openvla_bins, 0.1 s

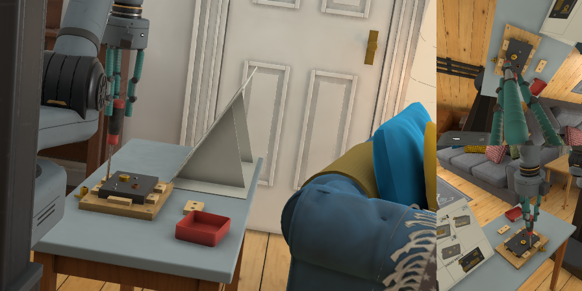R -220 -81 1571, -13 96 24, 60 -11 79, 35. Camera 529, 12 -96 -24

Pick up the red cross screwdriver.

127 131 129 128 128 128 62
